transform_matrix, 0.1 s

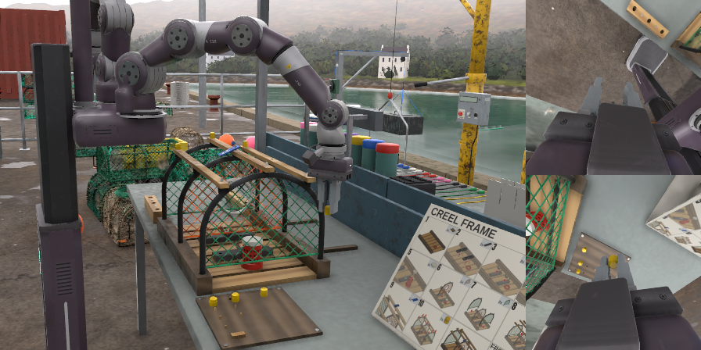R 426 -541 249, 0 0 -100, 58 -82 0, 17. L 37 468 470, 0 1 -100, 25 -97 -1, 40. Base. Camera -242 -1592 591, 41 88 -21, 91 -42 2
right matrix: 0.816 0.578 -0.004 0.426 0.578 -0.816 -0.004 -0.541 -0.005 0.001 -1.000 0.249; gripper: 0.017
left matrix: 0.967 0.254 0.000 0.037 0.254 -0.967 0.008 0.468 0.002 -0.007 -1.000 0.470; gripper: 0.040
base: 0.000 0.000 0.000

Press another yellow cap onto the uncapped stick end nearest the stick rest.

right matrix: 0.908 0.418 -0.002 0.444 0.418 -0.908 0.006 -0.497 0.001 -0.006 -1.000 0.285; gripper: 0.000
left matrix: 0.967 0.254 0.002 0.037 0.254 -0.967 0.005 0.468 0.003 -0.005 -1.000 0.470
